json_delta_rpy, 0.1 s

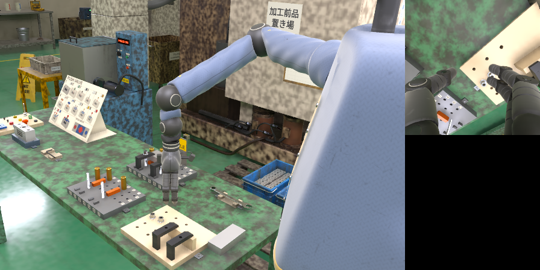R 656 -310 82, 0 -1 -100, -45 89 0, 68, tips 0 -46 177, 15 45 178, -15 44 178. Base. Camera 49 773 825, 38 -84 -38, -90 -42 4

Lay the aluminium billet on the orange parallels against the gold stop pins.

{"arm": {"position": {"x": -19.5, "y": 3.9, "z": -2.3}, "rotation": {"roll": 0.4, "pitch": -0.2, "yaw": 3.9}}}
